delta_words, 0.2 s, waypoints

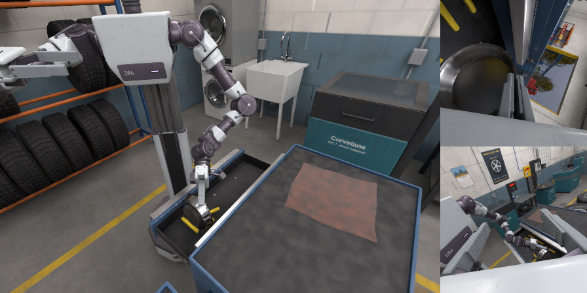R -360 98 498, 95 9 31, 30 6 -95, 104. L -92 584 460, 0 40 -92, 6 -91 -40, 4. Camera 768, -3 58 82, 100 4 0

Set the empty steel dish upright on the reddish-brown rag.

R left 1 tipaway 0 L left 8 up 42 near 3 tipaway 1 cw 4 tipright 7 close 3
